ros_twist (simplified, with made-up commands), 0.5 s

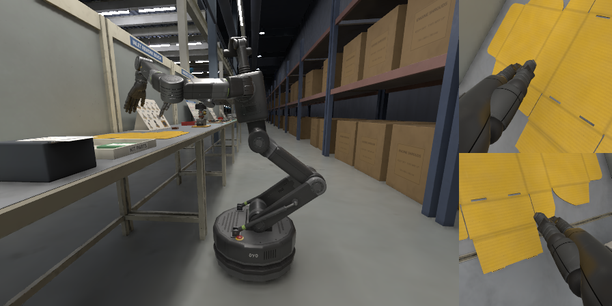R 579 -241 964, -33 -27 -91, 70 58 -42, 30, tips 57 104 74, 27 144 96, 4 154 102, -18 145 97, -39 120 89. L 581 191 970, -24 15 -96, -87 41 27, 30, tips 55 -104 74, 27 -144 96, 5 -153 102, -17 -145 97, -40 -120 88. Base. Camera 1 1250 938, 12 -98 -18, -99 -11 -2

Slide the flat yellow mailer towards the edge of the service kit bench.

right_twist: {linear: {x: 0.001, y: -0.001, z: 0.000}, angular: {x: -0.02, y: -0.01, z: 0.00}}
right_gripper: {position: 0.031}
right_thumb: {thumb_x: 0.000, thumb_y: -0.001, thumb_z: 0.000}
right_index: {index_x: 0.000, index_y: 0.000, index_z: 0.000}
right_middle: {middle_x: 0.000, middle_y: 0.000, middle_z: 0.000}
right_ring: {ring_x: 0.000, ring_y: 0.000, ring_z: 0.000}
right_little: {little_x: 0.000, little_y: 0.000, little_z: 0.000}
left_twist: {linear: {x: -0.006, y: 0.214, z: -0.011}, angular: {x: 0.09, y: 0.26, z: -0.42}}
left_gripper: {position: 0.030}
left_thumb: {thumb_x: 0.000, thumb_y: 0.000, thumb_z: 0.000}
left_index: {index_x: 0.000, index_y: 0.000, index_z: 0.000}
left_middle: {middle_x: 0.000, middle_y: 0.000, middle_z: 0.000}
left_ring: {ring_x: 0.000, ring_y: 0.000, ring_z: 0.000}
left_little: {little_x: 0.000, little_y: 0.000, little_z: 0.000}
cmd_vel: {linear: {x: 0.000, y: 0.000}, angular: {z: 0.000}}
